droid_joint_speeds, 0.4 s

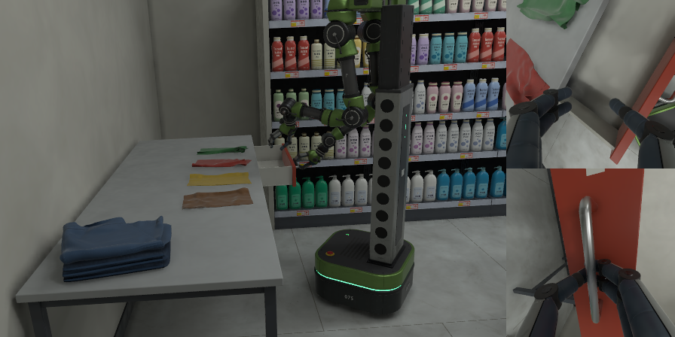R joints -34 -14 74 2 -25 -3, 423 18 710, 78 56 -26, 21 15 97, 0, tips 0 -3 142, 12 0 144, -12 -1 145. L joints 2 -18 119 25 -94 49, 429 205 858, 53 13 -84, -45 -79 -41, 54, tips 0 36 145, 12 -35 147, -12 -35 146. Torso joints 674. Base. Camera -697 2210 1452, 51 -80 -30, -85 -53 -4

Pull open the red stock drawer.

[0.01, -0.05, 0.03, 0.01, 0.02, -0.01, 1.00, 0.000, 0.000, 0.000, 0.000, 0.000, 0.000, 0.000, 0.000, 0.000, 0.00, 0.00, 0.00, 0.00, 0.00, 0.00, 0.57, 0.000, 0.000, 0.000, 0.000, 0.000, 0.000, 0.000, 0.000, 0.000, 0.000, 0.000, 0.000, 0.000]
